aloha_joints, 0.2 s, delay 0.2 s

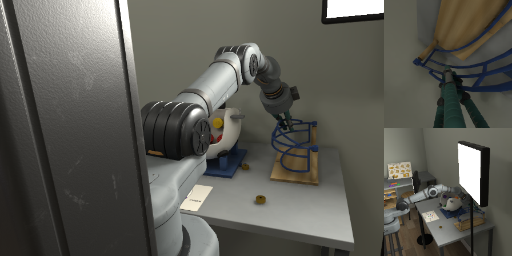R joints -2 11 66 43 -22 38 99, 900 -130 107, 61 -20 -77, -72 26 -64, 14. Torso joints 672. Base. Camera -196 -208 437, 88 38 -29, 38 -92 -7
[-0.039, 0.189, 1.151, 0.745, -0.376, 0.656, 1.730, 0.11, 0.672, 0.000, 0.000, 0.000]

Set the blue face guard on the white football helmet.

[-0.005, 0.135, 1.017, 0.759, -0.355, 0.831, 1.570, 0.00, 0.672, 0.000, 0.000, 0.000]
